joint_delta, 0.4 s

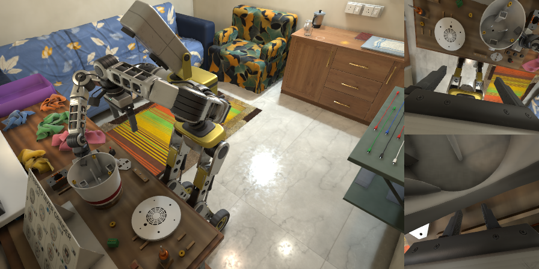R joints 94 40 -127 89 -73 44 136, 474 -188 31, 4 26 -97, 99 -13 0, 44. L joints 129 21 -91 99 -52 97 -101, 340 36 411, 0 0 -100, 0 -100 0, 110. Torso joints 399. Base. Camera 616 706 927, -53 -53 -67, -69 72 -3

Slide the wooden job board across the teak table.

R538516506529506530511500 B500500500
